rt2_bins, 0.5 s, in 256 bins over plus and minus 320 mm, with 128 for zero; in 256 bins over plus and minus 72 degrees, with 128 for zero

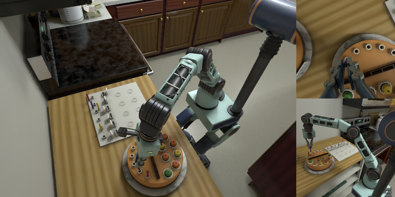R 576 286 1056, 20 -2 -98, -21 -98 -3, 8. Base. Camera 673 581 1759, -27 -61 -75, -92 39 1

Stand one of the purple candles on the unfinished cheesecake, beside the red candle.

0 128 129 126 126 128 135 245 128 128 128
